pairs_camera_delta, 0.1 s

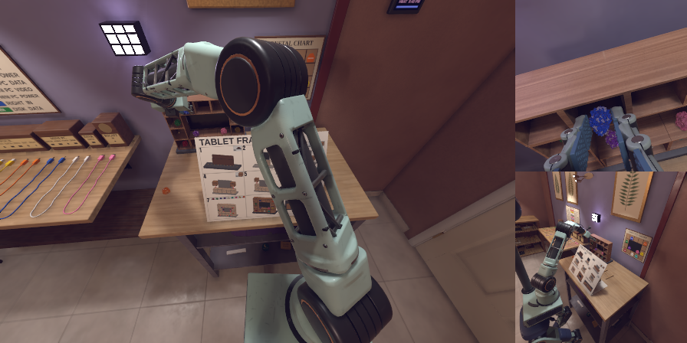R -293 -248 695, -9 -14 99, 99 -9 8, 26. Base. Camera 587, 0 -67 -74

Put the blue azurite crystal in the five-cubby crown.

position x=+0 y=-4 z=+8 rotation rx=+0.3 ry=-0.4 rz=+0.0 grip=-16
